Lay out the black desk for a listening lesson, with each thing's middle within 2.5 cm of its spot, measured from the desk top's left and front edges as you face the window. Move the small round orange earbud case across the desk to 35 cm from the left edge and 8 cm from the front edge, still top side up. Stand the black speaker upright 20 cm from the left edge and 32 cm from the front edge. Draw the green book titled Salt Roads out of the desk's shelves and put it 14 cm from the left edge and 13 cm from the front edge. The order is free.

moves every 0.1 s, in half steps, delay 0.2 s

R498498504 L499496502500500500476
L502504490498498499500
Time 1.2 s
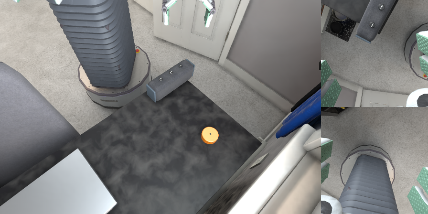C559 R414575386501600500400501509112e323533427 L521591380500600500400500510112e553555474

L507514470496496500500
R497496501 L514528447491494500500
L520538428487492499500
L524546416487492499500
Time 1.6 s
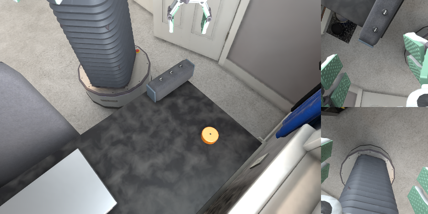C559 R414575386500600500400500509112e323533427 L522594376500600499400500508088e552554472

L524548412485490500500
L524548412485490500500e475476451
L525546413483490499500
L526544411483490499500
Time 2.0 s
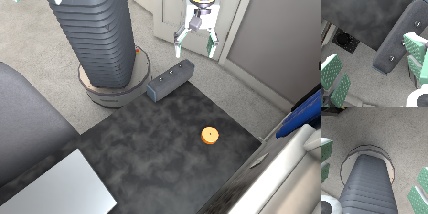C559 R414575386500600500400500509112e323533427 L527604358500600490400501501088e549550464

L526548411483490499500
L524548410483490499500
L526548411484490497500
L524548412486490498500e448514427
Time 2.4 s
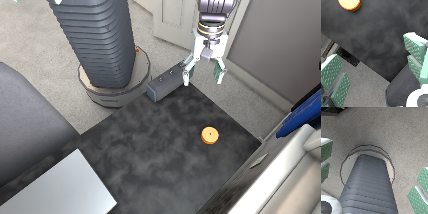C559 R414575386500600500400500509112e323533427 L533615340502598481400501494088e543548453

L523552413485490500500e443524423
L522556420485492500500
L520560428487492499500
L515556443490494498500
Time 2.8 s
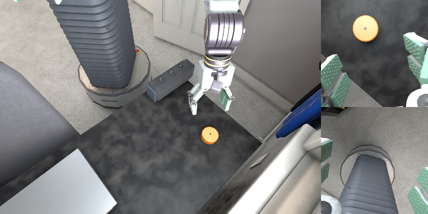C559 R414575386500600500400500509112e323533427 L538625323504596473401500488088e534551439

L509544462492496498500
L504524482494498499500
L501506494
hold
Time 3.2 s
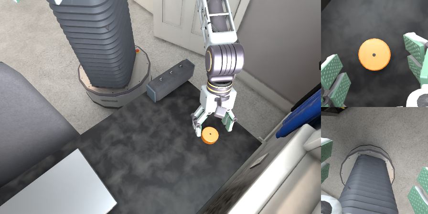C559 R414575385500600500400500509112e323533428 L542638310505594468401500484088e523560428

hold
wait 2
L497494505
L497492507
L497490507
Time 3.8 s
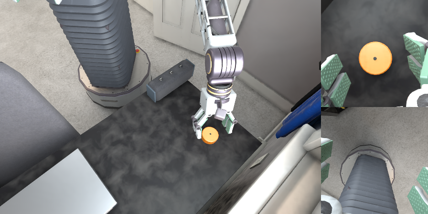C559 R414575386501600500400500509112e322533428 L542639309505594467401500484088e522562427

hold
hold
hold
L499514502500498500496
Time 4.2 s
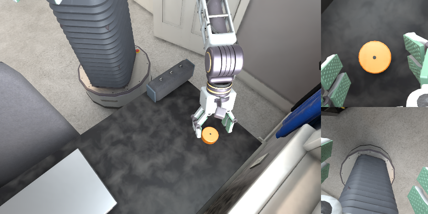C559 R414575386500600500400500509112e323533428 L541638310505594466401500483088e523561427

L501530503
L501538503
L499532502498500499500
L496518503
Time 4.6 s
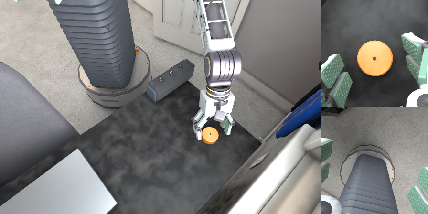C559 R414575386501600500400500509112e323533427 L542642310506594467402500483084e522563427

hold
hold
L497494505500500500467
hold
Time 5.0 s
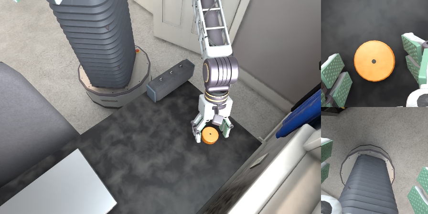C559 R414575386500600500400500509112e323533427 L542646309506594466402500483084e521566426

hold
hold
hold
hold
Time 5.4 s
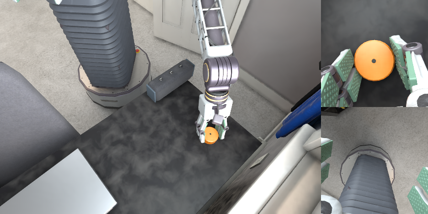C559 R414575386501600500400500509112e322533427 L542646309506594466402500483054e521566426

L498494504500500500495
hold
hold
hold
hold
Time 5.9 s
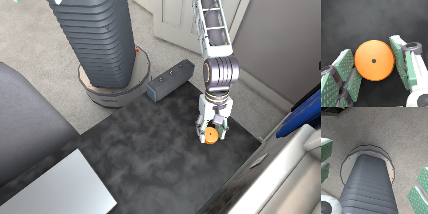C559 R414575386500600500400500509112e322533427 L542646309506594466402500483054e521566426

L497494505
hold
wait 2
L484474506
L464458507499502497500
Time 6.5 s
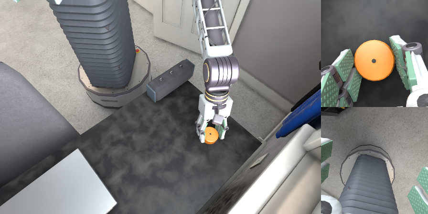C559 R414575386500600500400500509112e322533427 L542646309506594466402500483054e521566426

L432460508499506497500
L405476511500508500500
L389488510502510501500
L385494510502512501500
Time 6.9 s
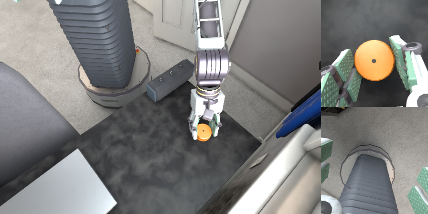C559 R414575386500600500400500509112e322533428 L535641310506594466401501484054e524561428

L385498510500512500500e482486487
L385496510500512500500e475484482
L385494510500512500500e471488478
L387494511500512500500e471496478
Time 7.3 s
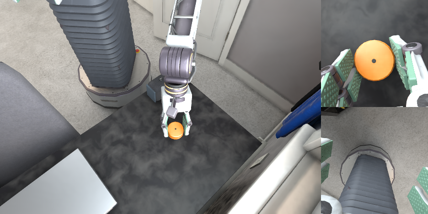C559 R414575386500600500400500509112e323533427 L509641312503594466400501493054e524557428

L388496509500512500500e466496478
L388496509499512502500e464498474
L388498509499512502500e458498472
L391500511500512500500e455498473
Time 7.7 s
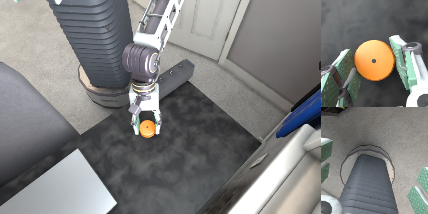C559 R414575386500600500400500509112e323533427 L489640313501594466400501500054e519554425

L413510508500508500500
L439522507
L469528505
L488520503
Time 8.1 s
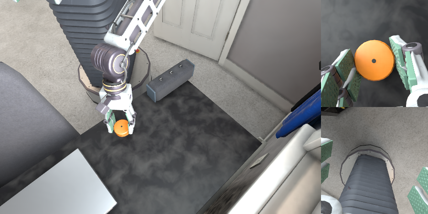C559 R414575386501600500400501509112e323533427 L466642315498594466400501508054e511553420

L498508504500502500500
L498500504
hold
hold
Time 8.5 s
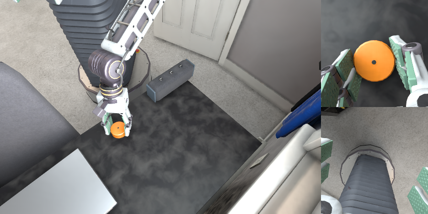C559 R414575386500600500400500509112e323533427 L463647315497594466400500509053e509555419

hold
L499496502
hold
L500496500
hold
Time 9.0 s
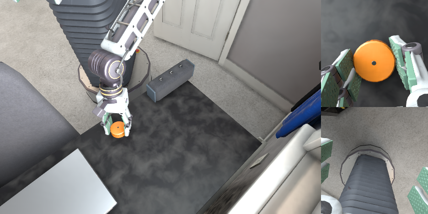C559 R414575386501600500400500509112e323533427 L463647315497594466400500509053e509555419

hold
hold
L499496502500500500538
hold
hold
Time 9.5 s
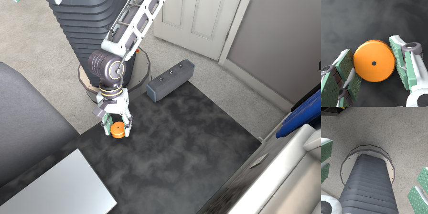C559 R414575386500600500400500509112e323533427 L463647315497594466400500509053e509556419

L498496504
hold
hold
hold
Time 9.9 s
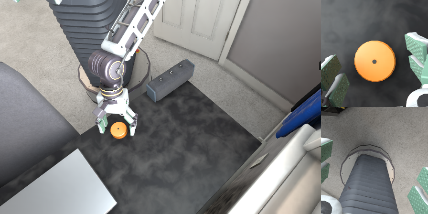C559 R414575386500600500400500509112e323533427 L463647315497594466400500509092e509556419

hold
L502484505
L509460513
L519434525498500499500e528470520
L530414536497504501500e546460535
L541412545495510502500e563466549
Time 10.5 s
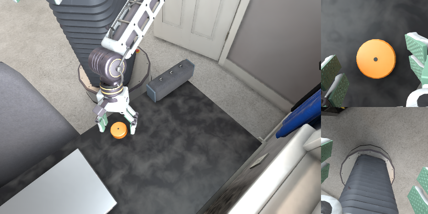C559 R414575386501600500400500509112e323533427 L464644316497594466400500509092e511554420

L553424556491518505500e581482567
L561446564490524507500e585492577
L564470565489528506500e583506583
L560486565488530507500e577524585
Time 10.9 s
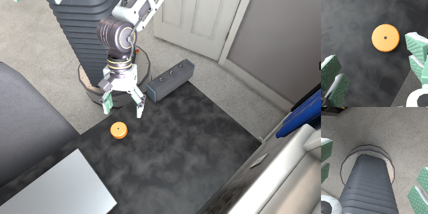C559 R414575386501600500400501509112e323533427 L472627324493592462401499516092e525547431

L560496565488530507500e573538589
L560496565485530508500e565544592
L562496566485532508500
L564496567485534508500
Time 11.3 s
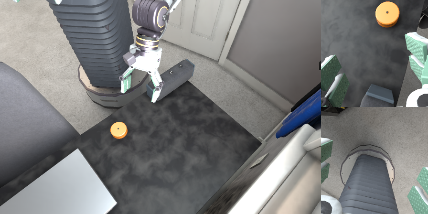C559 R414575386501600500400501509112e323533427 L485623337480588457407496536091e542550450

L563498569485534508500
L565498570483534508500
L563498569483534508500
L562498566485532508500
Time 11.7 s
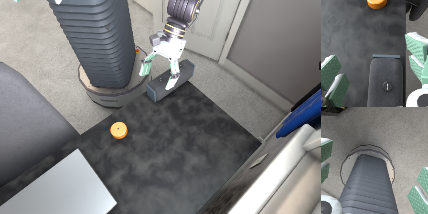C559 R414575386501600500400501509112e323533427 L499623351464581453418496557092e553561472

L550502554489526506500
L537506539491518505500
L518506522496510503500
L505502509500504500500
